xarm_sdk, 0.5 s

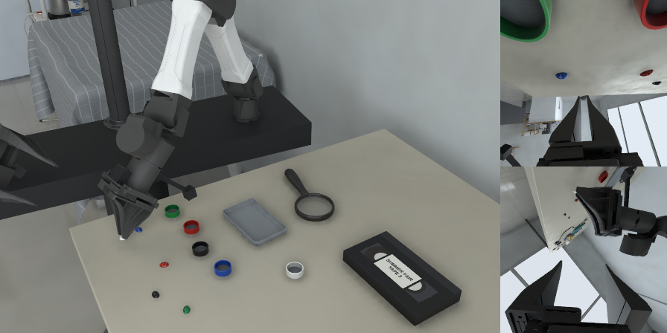R 333 -199 165, 76 63 -18, -37 64 67, 75. L 364 -74 33, 24 -68 -69, 95 32 0, 12. Camera 1247 -135 727, -79 29 -55, 37 93 -4
right.set_servo_cartesian([333.2, -198.5, 165.3, 105.2, 45.9, 140.6])
right.set_gripper_position(850)
left.set_servo_cartesian([363.6, -74.0, 33.0, 179.6, 46.4, 108.6])
left.set_gripper_position(135)

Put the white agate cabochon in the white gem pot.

right.set_servo_cartesian([333.2, -198.5, 165.4, 105.2, 45.9, 140.6])
left.set_servo_cartesian([423.8, 0.7, 59.5, 179.1, 47.6, 113.6])
left.set_gripper_position(127)
